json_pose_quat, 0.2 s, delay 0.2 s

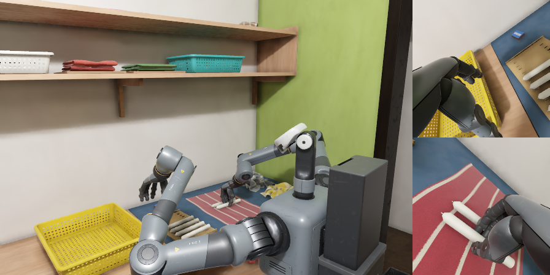R 582 -219 23, 0 0 -100, 99 -10 0, 13, tips 17 31 123, 25 61 125, 6 61 125, -14 59 120. L 514 247 201, 0 0 -100, -100 0 0, 96, tips 17 13 122, 29 -106 123, 6 -107 125, -18 -107 121. Base. Camera -389 834 663, 72 -67 -20, -69 -73 -2
{"right": {"position": [0.582, -0.219, 0.023], "rotation": [0.002, 0.742, 0.670, 0.000], "gripper": 0.013, "thumb": [0.017, 0.031, 0.123], "index": [0.025, 0.061, 0.125], "middle": [0.006, 0.061, 0.125], "ring": [-0.014, 0.059, 0.120]}, "left": {"position": [0.514, 0.247, 0.201], "rotation": [0.000, -0.707, 0.707, 0.000], "gripper": 0.096, "thumb": [0.017, 0.013, 0.122], "index": [0.029, -0.106, 0.123], "middle": [0.006, -0.107, 0.125], "ring": [-0.018, -0.107, 0.121]}, "base": [0.000, 0.000, 0.000]}

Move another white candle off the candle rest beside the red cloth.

{"right": {"position": [0.581, -0.219, 0.021], "rotation": [0.001, 0.743, 0.669, 0.001], "gripper": 0.000, "thumb": [0.017, 0.042, 0.120], "index": [0.024, 0.055, 0.123], "middle": [0.006, 0.058, 0.123], "ring": [-0.014, 0.058, 0.119]}, "left": {"position": [0.513, 0.247, 0.201]}}
